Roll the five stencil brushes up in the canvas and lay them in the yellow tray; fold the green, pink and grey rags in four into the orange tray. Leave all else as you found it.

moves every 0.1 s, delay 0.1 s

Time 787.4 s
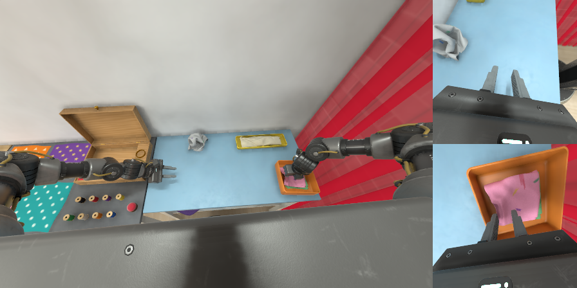C557 R606697322516598511599484499028e637584299 L447690322570568520508521403030e368593282 E495557

R491483499501500497500
R490484500501500497500
R490485500501500497500e490494513
R492486499501500496500
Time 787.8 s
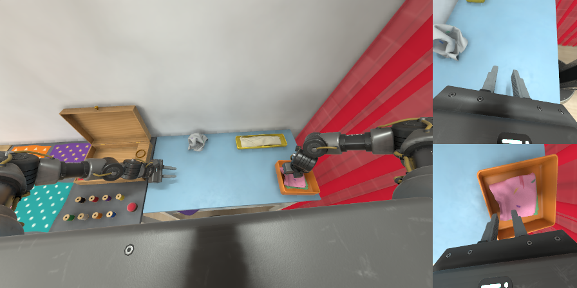C557 R602690322520597512598480499028e635581302 L447690322570568520508521403030e368593282 E495557

R492487500
R494490499500500498500
R496494500500500498500
R498497499
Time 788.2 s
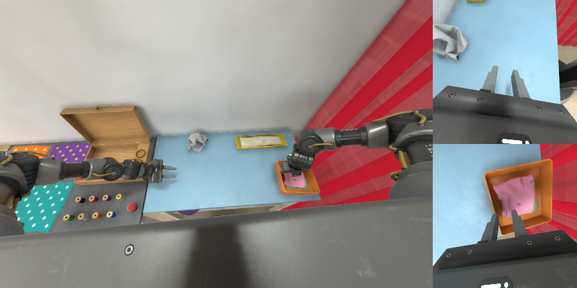C557 R599684321523596514597477499028e632580306 L448690322570568520508521403030e369593282 E495557

hold
hold
hold
R499500500500499500500
R496499500500498500500
